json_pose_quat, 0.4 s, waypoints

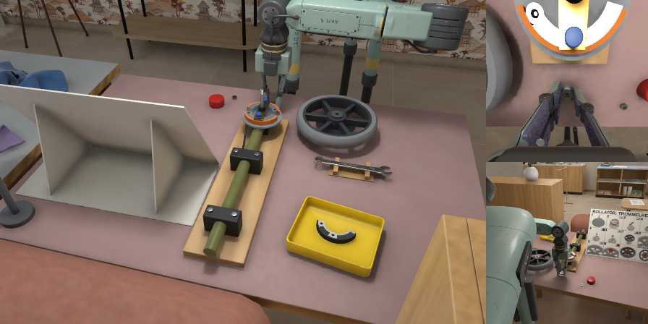R 456 -258 837, 0 0 -100, -33 -95 0, 20. Base. Camera 1403 -389 1459, -75 4 -66, 7 100 -3
{"arm": {"position": [0.456, -0.258, 0.837], "rotation": [0.002, 0.986, -0.165, -0.001], "gripper": 0.020}, "base": [0.000, 0.000, 0.000]}

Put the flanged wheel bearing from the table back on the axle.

{"arm": {"position": [0.480, -0.268, 0.934], "rotation": [0.001, 0.986, -0.166, -0.002], "gripper": 0.000}}
